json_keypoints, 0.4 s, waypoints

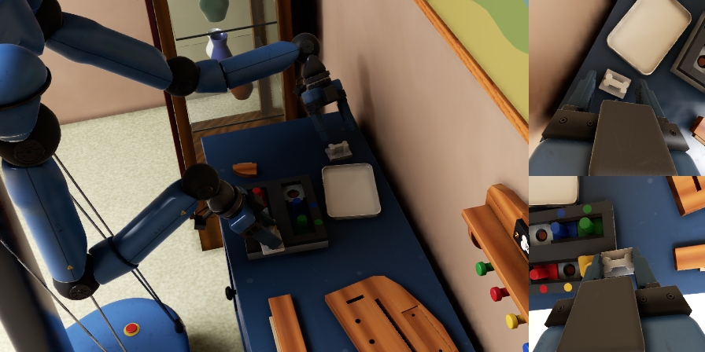R 486 -176 80, 58 1 -82, 1 -100 0, 48. L 724 139 69, 20 -58 -79, -95 -33 0, 66. Base. Camera 336 -1272 1198, 10 75 -65, 98 -20 -8
{"right": {"points": [416.4, -177.5, 178.4, 485.2, -142.5, 80.5, 485.8, -210.3, 80.2]}, "left": {"points": [700.2, 208.1, 164.2, 683.2, 124.6, 69.3, 764.7, 152.7, 69.1]}, "base": [0.0, 0.0, 0.000]}

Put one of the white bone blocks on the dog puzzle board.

{"right": {"points": [416.2, -174.5, 178.4, 485.1, -144.6, 80.4, 485.5, -202.6, 80.1]}, "left": {"points": [699.3, 207.7, 160.7, 682.3, 124.3, 65.8, 763.8, 152.3, 65.7]}}
